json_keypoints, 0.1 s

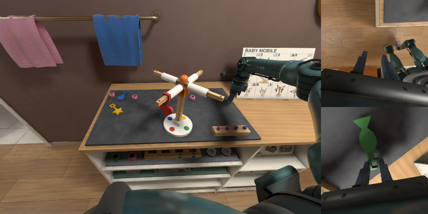R 515 -568 889, 0 0 -100, 69 -72 0, 24. L 404 292 1159, 8 -4 -100, -50 -86 0, 36. Base. Head -17 41. Camera 109 -25 1318, 72 -23 -66, -30 -95 0
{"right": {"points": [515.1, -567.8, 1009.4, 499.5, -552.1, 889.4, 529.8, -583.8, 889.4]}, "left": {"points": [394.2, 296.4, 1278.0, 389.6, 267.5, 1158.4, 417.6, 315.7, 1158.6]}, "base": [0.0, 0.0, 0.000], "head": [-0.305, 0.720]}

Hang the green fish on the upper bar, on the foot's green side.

{"right": {"points": [510.1, -545.3, 1034.6, 500.8, -538.8, 914.7, 512.9, -554.7, 914.6]}, "left": {"points": [394.3, 296.4, 1278.0, 389.6, 267.5, 1158.3, 417.7, 315.8, 1158.6]}, "base": [0.1, -0.3, 0.000]}
